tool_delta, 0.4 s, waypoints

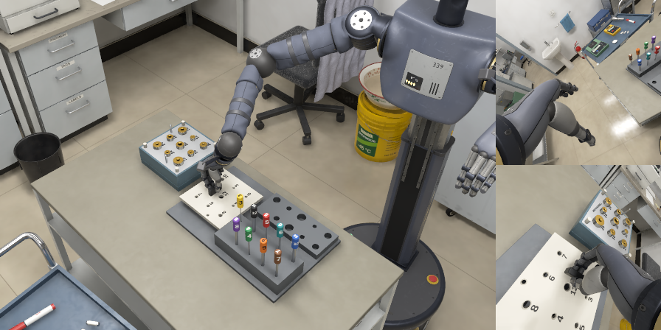R -107 1231 1195, 15 98 -14, -69 21 69, 9, tips 15 35 124, 23 59 125, 6 59 125, -10 40 63, -21 39 57. L 492 803 825, 0 100 0, 75 0 67, 96, tips 15 12 123, 21 -106 124, 4 -106 125, -13 -107 122, -28 -104 102. Base. Camera 2143, 0 69 73, 100 0 0

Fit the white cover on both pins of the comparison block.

R500498490500500500491t503527488i498487495m499486494r500500496l500501497 L500500500 B500500500
